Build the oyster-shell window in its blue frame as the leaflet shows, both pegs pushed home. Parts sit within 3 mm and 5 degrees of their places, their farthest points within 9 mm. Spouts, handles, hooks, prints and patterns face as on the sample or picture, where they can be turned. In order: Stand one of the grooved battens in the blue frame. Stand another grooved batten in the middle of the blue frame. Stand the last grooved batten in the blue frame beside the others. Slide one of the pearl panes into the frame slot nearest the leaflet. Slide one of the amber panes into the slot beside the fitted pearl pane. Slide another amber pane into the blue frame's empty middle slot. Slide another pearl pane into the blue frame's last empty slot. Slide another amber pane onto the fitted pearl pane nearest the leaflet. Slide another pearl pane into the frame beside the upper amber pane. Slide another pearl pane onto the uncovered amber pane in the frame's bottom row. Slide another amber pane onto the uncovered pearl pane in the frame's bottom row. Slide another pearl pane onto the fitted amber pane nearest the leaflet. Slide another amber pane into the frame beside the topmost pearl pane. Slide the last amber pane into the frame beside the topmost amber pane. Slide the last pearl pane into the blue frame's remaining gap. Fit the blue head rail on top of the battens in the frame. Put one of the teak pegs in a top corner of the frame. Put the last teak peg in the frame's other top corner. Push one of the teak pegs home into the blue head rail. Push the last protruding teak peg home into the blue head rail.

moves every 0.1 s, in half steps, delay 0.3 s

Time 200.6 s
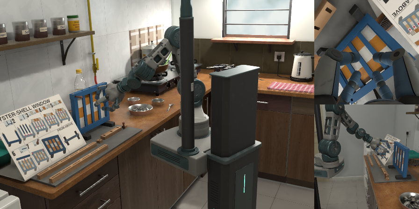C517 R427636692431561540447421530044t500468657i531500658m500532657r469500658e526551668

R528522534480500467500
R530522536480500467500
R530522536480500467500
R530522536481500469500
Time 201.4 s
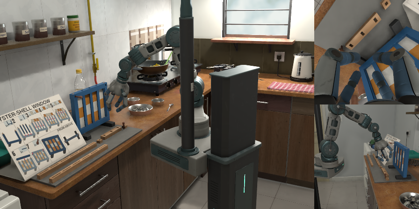C517 R441646706469594517419465546044t500468657i531500658m500532657r469500658e521552677

R528546532483500470500
R518560521490500479500
R508564511496502490500
R505552503499502496500
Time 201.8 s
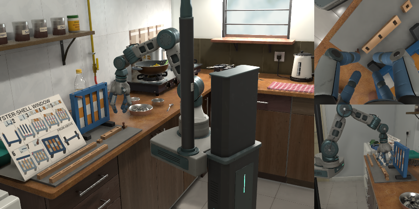C517 R447653713492600504413492549044t500468657i531500658m500532657r469500658e510557685

R502534500
R500518500
hold
hold
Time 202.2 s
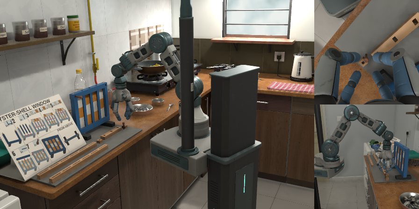C517 R449665715500600500413500550044t500468657i531500658m500532657r469500658e504561688

Ri499500500r501500500
R500506500t500504500i495500500m500496500r505500500
R500512500
R500518500t500504500i495500500m500496500r505500500
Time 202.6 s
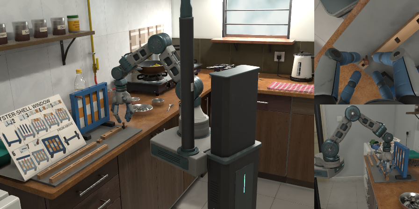C517 R449666715500600500413500550044t500468657i531500658m500532657r469500658e503561688

R500520500t500504500i495500500m500496500r505500500
R500518500t500504500i495500500m500496500r505500500
R500514500t500504500i495500500m500496500r505500500
Rt500504500i495500500m500496500r505500500
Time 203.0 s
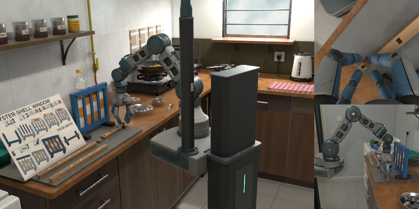C517 R449670715500600500413500550035t500473657i526500658m500527657r474500658e502562689

R500502500t500504500i495500500m500496500r505500500
Rt500504500i495500500m500496500r505500500
Rt500504500i495500500m500496500r505500500
Rt500504500i495500500m500496500r505500500
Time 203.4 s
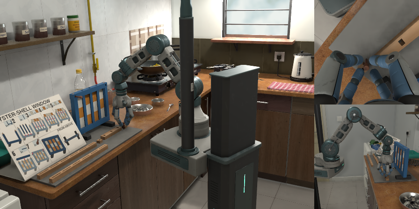C517 R449671715500600500413500550025t500478657i520500658m500523657r480500658e501563689

R500498500t500505500i495500500m500496500r505500500
R500486500t500505500i495500500m500496500r505500500
R500472500500498502500t500505500i499500499m500496500r501500499
R498462502503498508500t500505500i500500499m500495500
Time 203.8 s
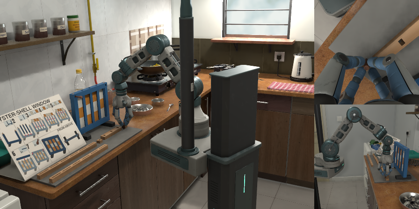C517 R449671715500600500413500550016t500483657i515500658m500518657r485500658e501563689

R499458504509500517500t500499500m500495500r500500499
R499458506514502524500t500504498i490500496m500493497r510500496
R498460511517502530500t500513492i478500488m500481488r522500488
R496464511518500534500t500521487i468500479m500471479r532500479
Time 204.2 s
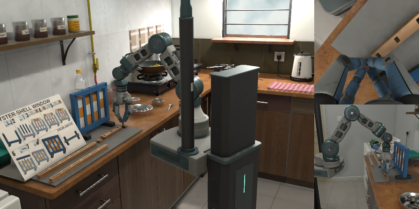C517 R449664715494600503413493549010t500487658i515500658m500515658r485500658e507559687

R497466509520500533500t500522486i466500477m500469477r533500477
R497466509520500533500i467500477
R496466511520500533500
R496466511520500533500
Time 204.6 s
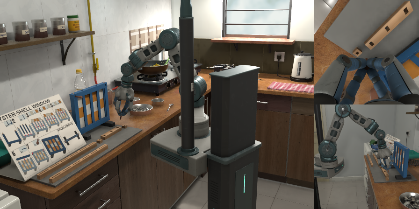C517 R447656718471594517418467547006t500488657i513500657m500513657r488500657e520554681

R498466511520500533500
R498466511520500533500
R496468511518500534500
R494468511518500534500
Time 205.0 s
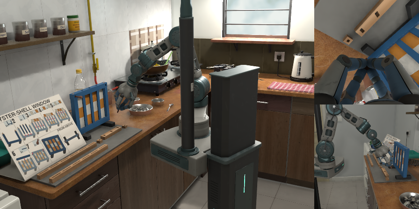C517 R446648720449581530430441540006t500488657i512500657m500513657r488500657e531552677

R493468509520500533500e521504492
R495466509520500533500
R496466511520500533500
R494468513520500535500
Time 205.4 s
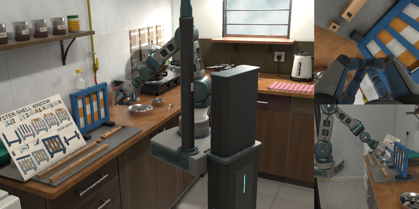C517 R444641723432562539447421531006t500488657i512500657m500513657r488500657e537551675

R492470511520500535500
R494468511520500533500e484522501
R494468511520500533500e482528503
R496468511520500533500e470530505
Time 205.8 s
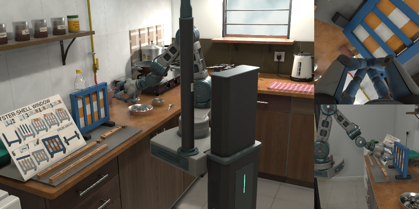C517 R443633726419537547468407518006t500488657i512500657m500513657r488500657e535553676

R492470511517500532500e464530504
R484476515514500526500e467530508
R480482515511500518500
R481490517506500511500m500469476
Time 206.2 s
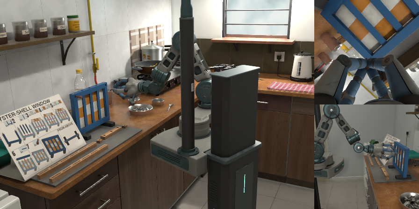C517 R441626728414510550491401505006t500488657i512500657m500513657r488500657e530558677

R480500513
R487500508
R496500503
hold
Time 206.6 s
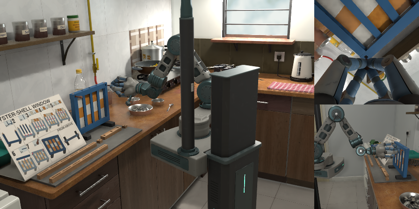C517 R437623731413500550500400500006t500488657i512500657m500513657r488500657e525562679

hold
R496500503
R495500505
R491500508
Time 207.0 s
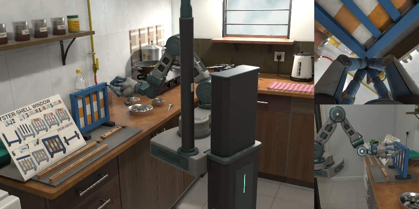C517 R436623731413500550500400500006t500488657i512500657m500513656r488500657e525562679

R489500508
R489500508
R491500506
hold
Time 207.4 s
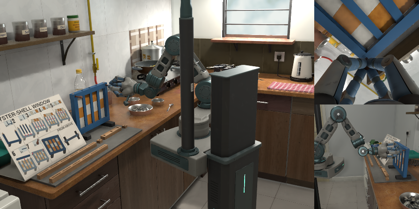C517 R435623733413500550500400500006t500488657i512500657m500513656r488500657e524562680

R498500500
R502500498
hold
R502500498
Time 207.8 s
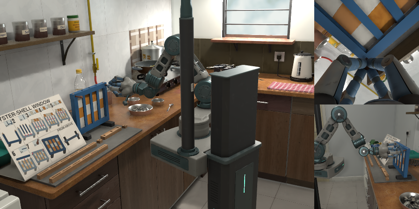C517 R434623733413500550500400500006t500488657i512500657m500513656r488500657e523563681

hold
hold
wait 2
R502500498
hold
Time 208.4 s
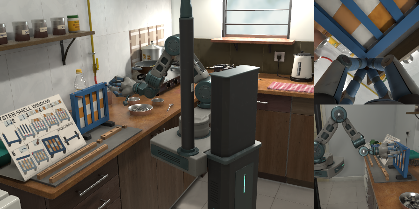C517 R435623733413500550500400500006t500488657i512500657m500513656r488500657e523563681

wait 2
Rt500511494i483500490m500483490r517500490
Rt500499500i501500500m500501500r500500501
Rt500498500i502500500m500502500r498500500
Rt500496500i504500500m500504500r496500500
Rt500494500i506500500m500506500r493500499
Rt500494500i506500499m500506500r493500499
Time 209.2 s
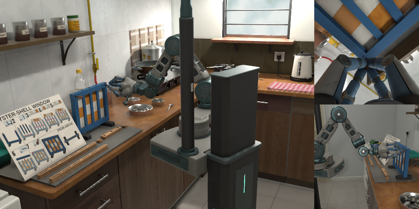C517 R435624733413500550500400500010t500486657i515500658m500515657r486500658e523563680

Ri504500500m500503501r496500500
hold
R504500497
R509498494
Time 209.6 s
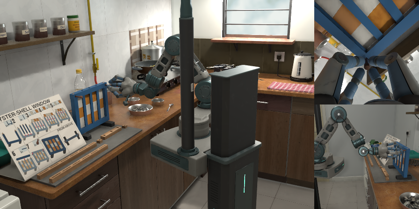C517 R435623733413500550500400500022t500480657i520500657m500521657r479500657e523563680

R516498489
R524500486
R526502486
R522500488
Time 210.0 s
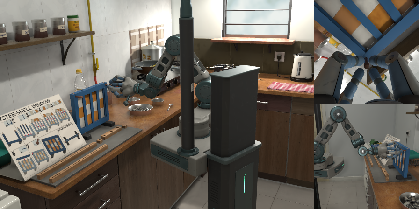C517 R436623731413500550500400500022t500479657i521500658m500521658r479500658e525562679

R513500494
R506500497
hold
hold
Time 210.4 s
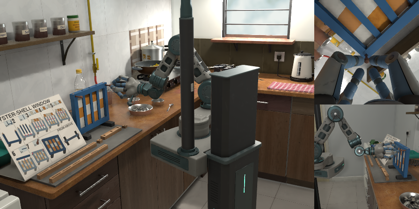C517 R441623729413500550500400500022t500479657i521500658m500521658r479500658e528562677

Rt500497502i505500502m500503501r495500502
Rt500479507i523500506m500521506r477500506
Rt500453507i568500501m500547506r432500501
Rt500445501i587500487m500563500r413500487
Rt500452494i579500475m500554494r421500475
